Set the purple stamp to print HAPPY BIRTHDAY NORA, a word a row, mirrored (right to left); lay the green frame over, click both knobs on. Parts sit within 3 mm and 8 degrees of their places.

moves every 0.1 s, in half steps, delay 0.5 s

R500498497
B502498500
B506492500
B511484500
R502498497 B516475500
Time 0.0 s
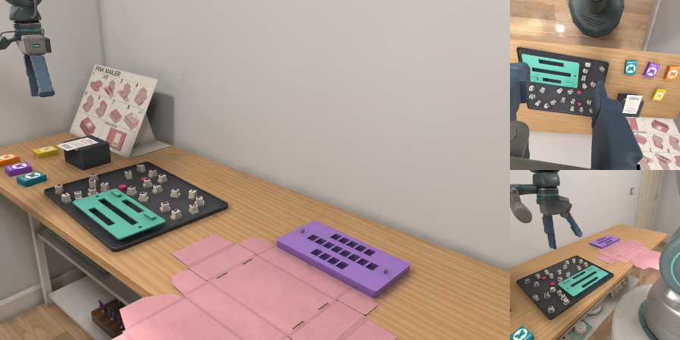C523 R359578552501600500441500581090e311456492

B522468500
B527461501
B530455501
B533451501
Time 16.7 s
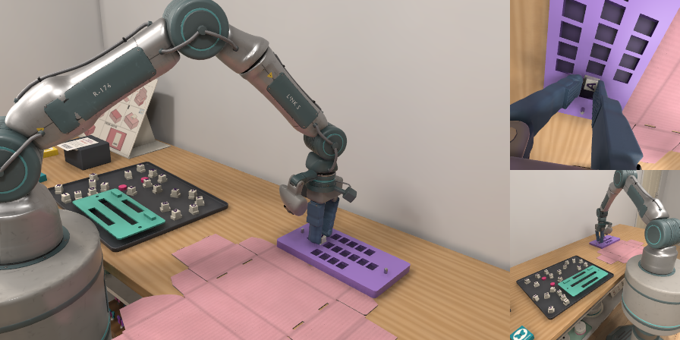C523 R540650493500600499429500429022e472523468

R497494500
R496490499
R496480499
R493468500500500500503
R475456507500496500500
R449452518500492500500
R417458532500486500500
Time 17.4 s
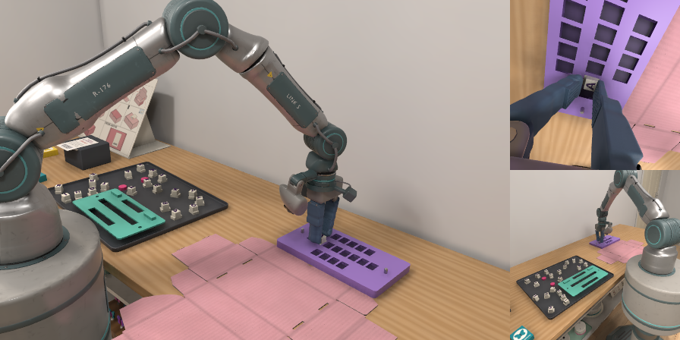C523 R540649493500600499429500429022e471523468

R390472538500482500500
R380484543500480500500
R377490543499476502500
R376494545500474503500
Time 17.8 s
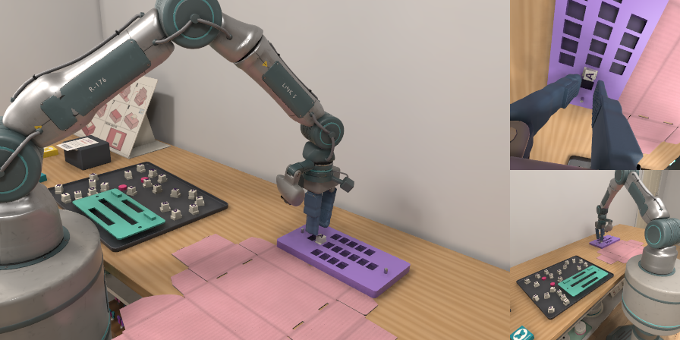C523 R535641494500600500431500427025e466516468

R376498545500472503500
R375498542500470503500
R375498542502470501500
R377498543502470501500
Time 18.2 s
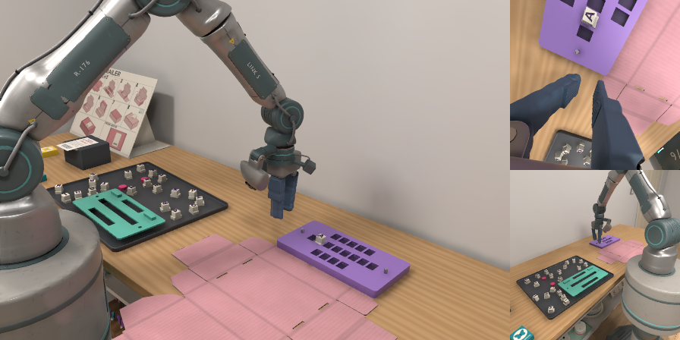C523 R511637503501600499443500418025e452504472

R379498544499468502500
R379498544499466502500
R377498543500466503500
R377498543502466501500
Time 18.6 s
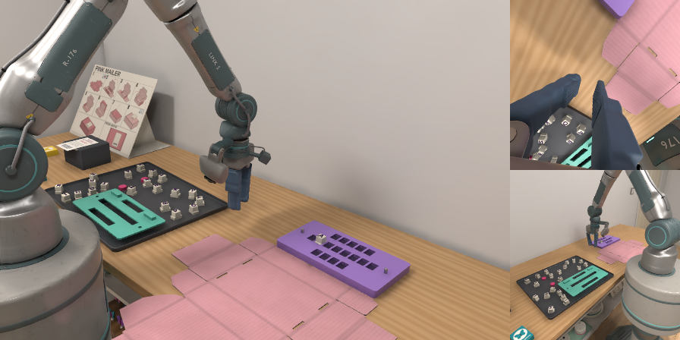C523 R484637513501600500462500407025e438496477

R377498543502466501500
R379498544500468503500
R379498544500468503500
R379498544500468503500
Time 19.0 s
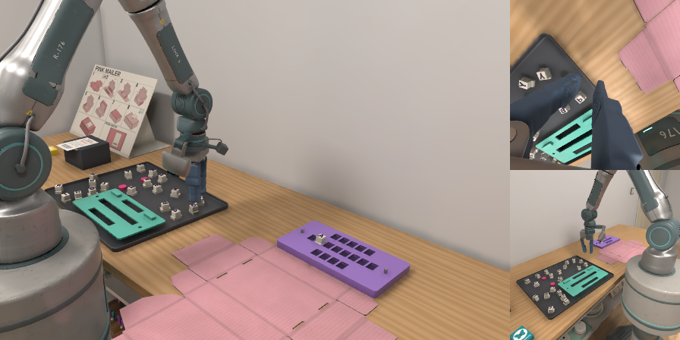C523 R458637522501600499486499401025e425492482

R377498543502470504500
R377500543502472504500
R377500543500474503500
R377502546500476503500
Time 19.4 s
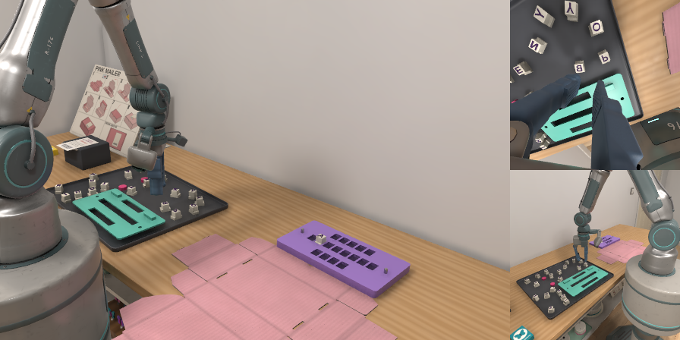C523 R432637532501600499510499401025e411490487

R380506545500476503500
R391514541500480503500
R405522534500484503500
R434528524500490503500
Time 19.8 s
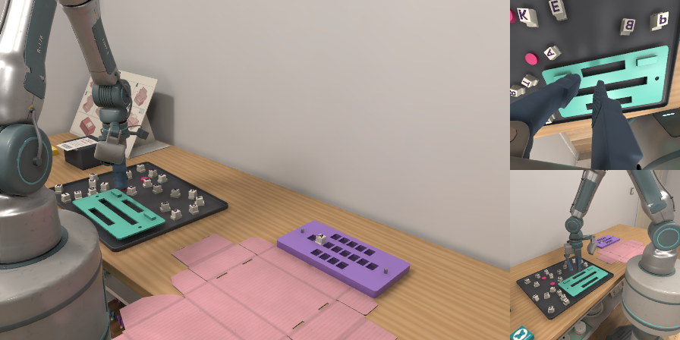C523 R405637541501600500531499405025e398491492

R461530514502494501500
R484522506
R494512501
R498506499
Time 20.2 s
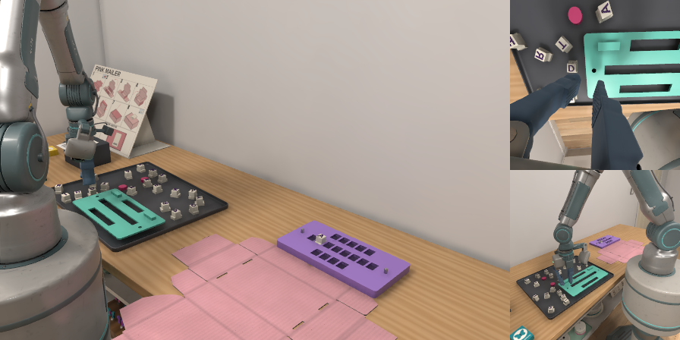C523 R382640550501600499545499411025e385495499

hold
hold
hold
hold
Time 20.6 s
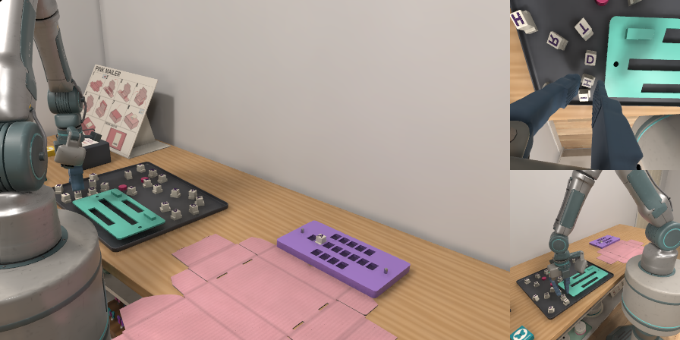C523 R377645552501600500547499412025e382499503

hold
hold
R502498497
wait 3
R497500498
R496504499500502500500
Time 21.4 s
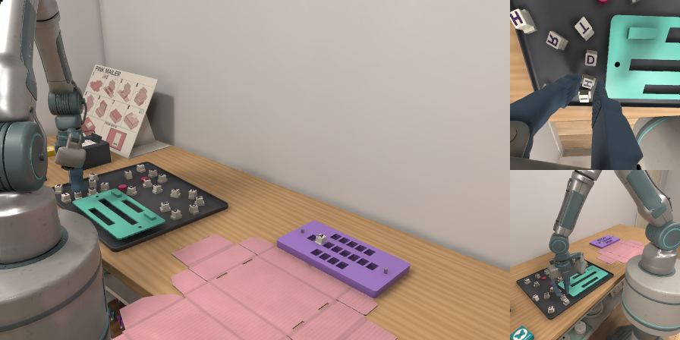C523 R377646552500600500547500412025e382499503

R497510500
R498514499
R500514497
R500512497
R500510497
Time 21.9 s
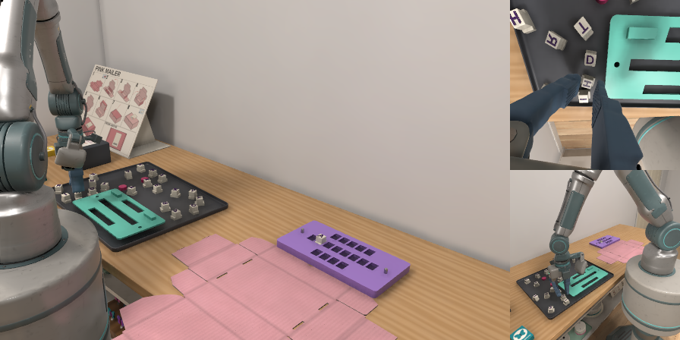C523 R376647552500600500547500412025e382500504

R500506497
R500502497
hold
R500498497502500501475
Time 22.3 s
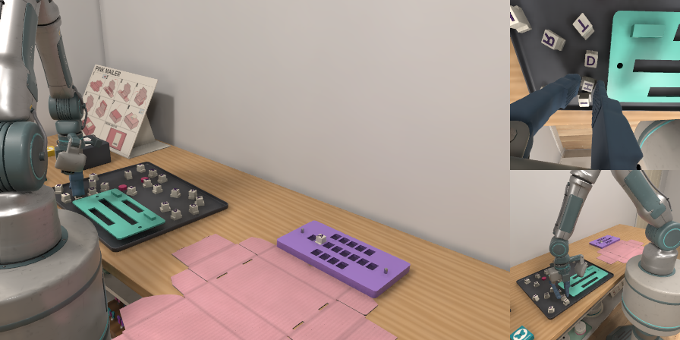C523 R376650552500600500547500412025e382502506

hold
R501498498500500500500
hold
hold
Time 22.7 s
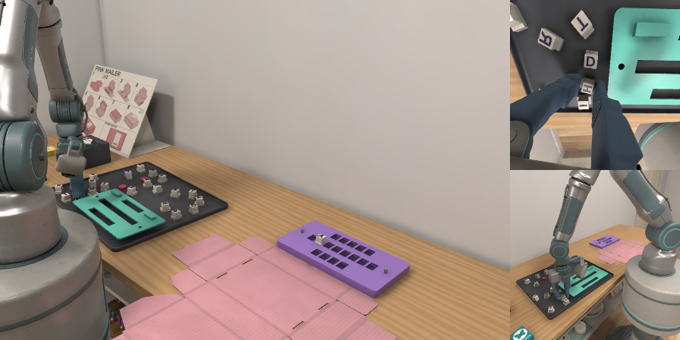C523 R376651552500600500547500412025e382503507

hold
R500482497
R500464497
R509442494500502500500
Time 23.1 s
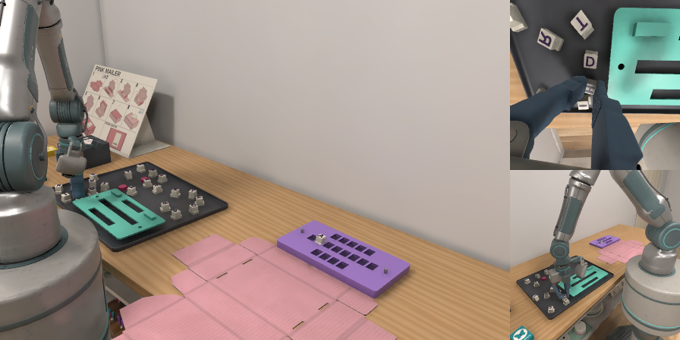C523 R376651552500600500547500411015e382503507

R525430488500504500500
R559434475500510500500
R591448464500514500500
R610466458500516500500
R615482454498518499500
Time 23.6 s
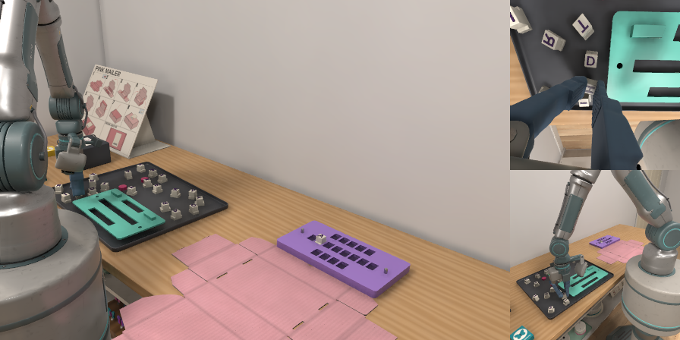C523 R376647552500600500546500411015e383498502

R617492452500520497500
R617496455500520497500
R618498454500522497500
R618498454500522497500
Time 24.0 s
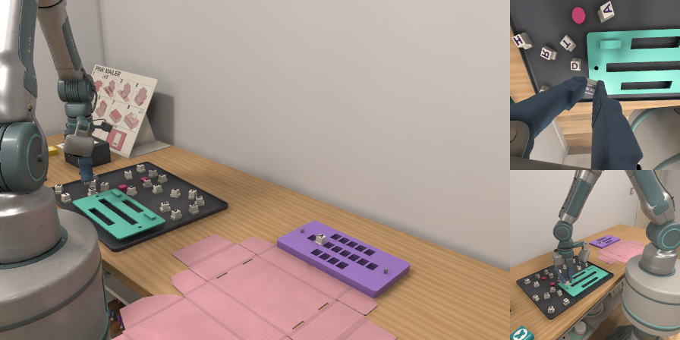C523 R391634546499600501539501408015e393490491

R618498454500524497500
R617500455500524497500
R617500455500526497500
R617498455500526497500
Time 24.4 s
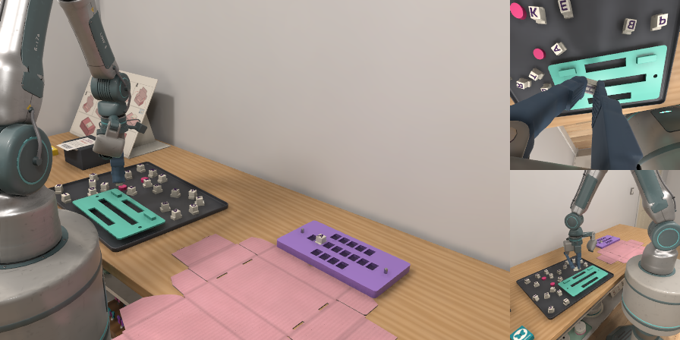C523 R417633537499600500526501403015e405488486

R618498454497526498500
R618500454497528498500
R620500455500528497500
R620500455500526497500
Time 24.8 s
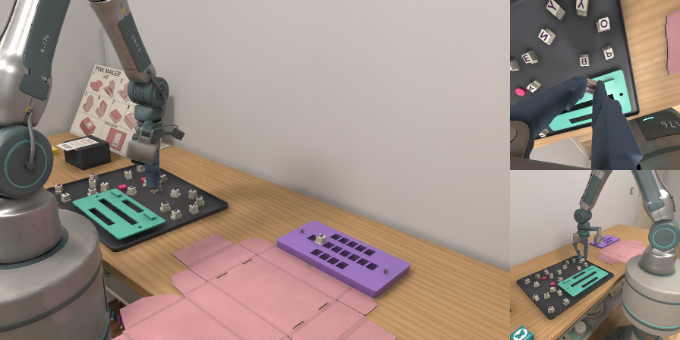C523 R442633527499600501508501400015e417489481

R619498456500526497500
R619500456498528499500
R619500456500528497500
R619500456500526497500
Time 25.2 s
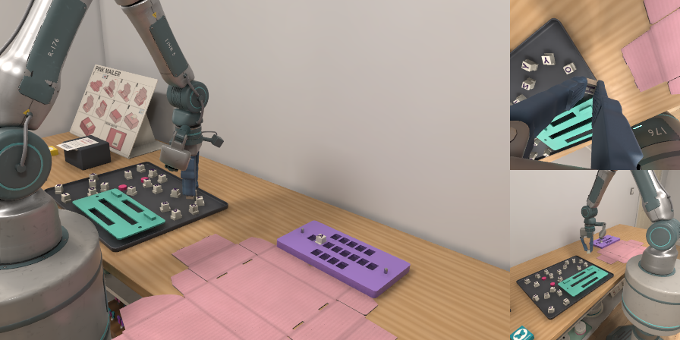C523 R467633518499600500488500401015e430492477

R619498456500524497500
R620500455498524499500
R619500456498524499500
R619500456500524497500
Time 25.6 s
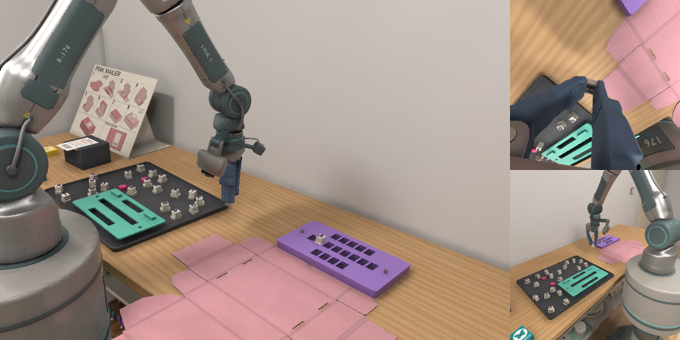C523 R493633509499600500468500405015e443497473

R619500456500522497500
R616500457500520497500
R616504457500518497500
R615508458500516497500
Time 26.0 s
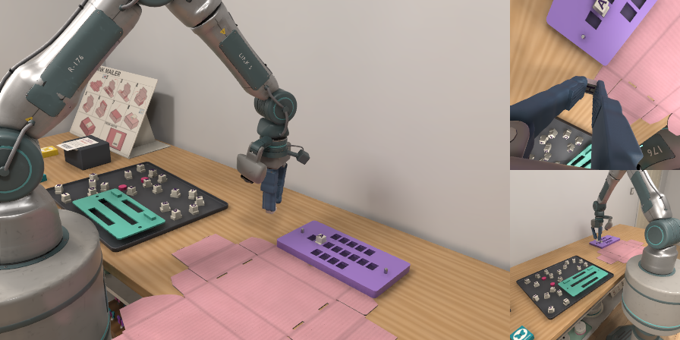C523 R519633499499600500452499412015e456506468

R607514463500514497500
R592522467500512497500
R562528478500510497500
R535530488
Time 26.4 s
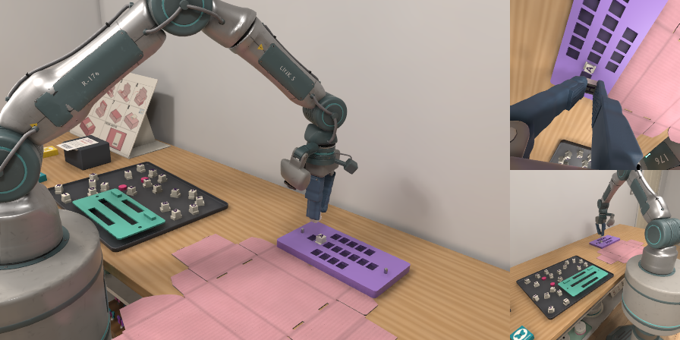C523 R544633489499600500438499421015e470519464

R512522496500502497500
R501514498
R497504500
hold
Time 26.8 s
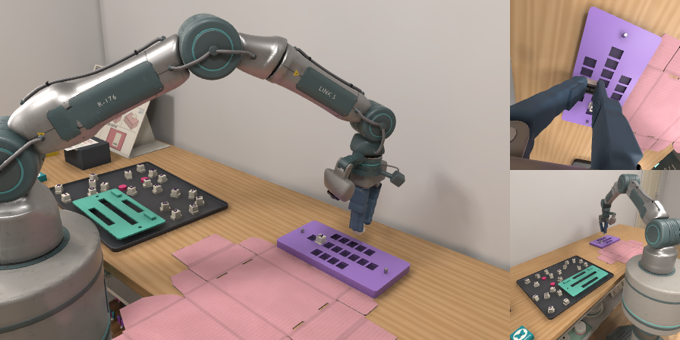C523 R566637481499600499431499428015e481537461

hold
hold
R497498500
hold
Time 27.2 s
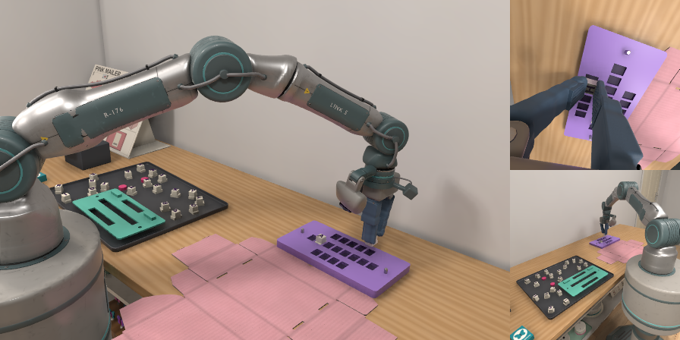C523 R569642480500600499429500429015e483541460

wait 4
R493496503
hold
hold
hold
R498508499
R498518499500502500500
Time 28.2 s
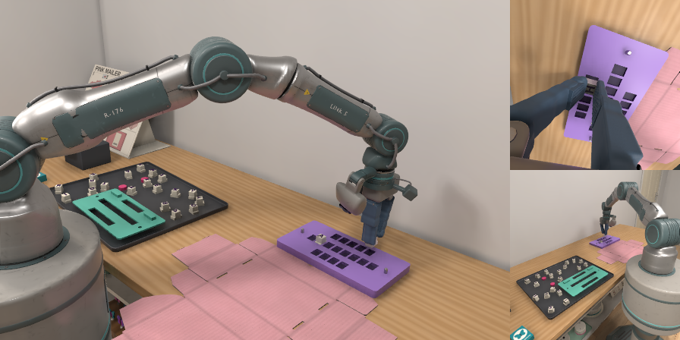C523 R569642480500600499429500429015e483540461

R498520499
R497516500
R496512499
R496510499
